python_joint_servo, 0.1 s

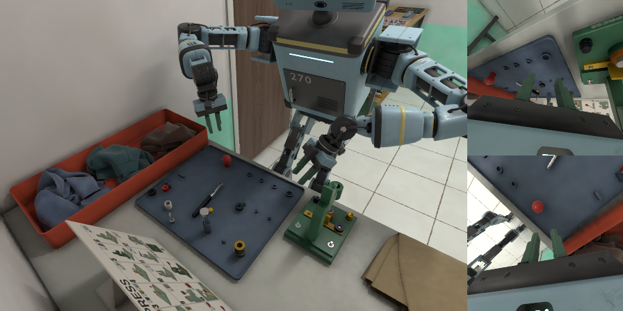R joints 127 45 -103 105 -80 77 0, 500 -195 160, 0 12 -99, 84 -53 -6, 23. L joints 113 54 -105 126 55 -49 44, 483 153 96, 43 -37 -82, 64 77 -1, 40. Torso joints 410. Base. Camera 1079 383 701, -58 -50 -64, -62 78 -5
right.servo_j([2.220, 0.784, -1.806, 1.831, -1.403, 1.336, 0.008])
right.gripper.move(0.023)
left.servo_j([1.975, 0.949, -1.829, 2.194, 0.957, -0.862, 0.771])
left.gripper.move(0.040)
torso.move(0.410)
base.move(0.000, 0.000, 0.000)

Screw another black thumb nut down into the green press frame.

left.servo_j([1.919, 0.761, -1.762, 2.147, 0.836, -1.032, 1.062])
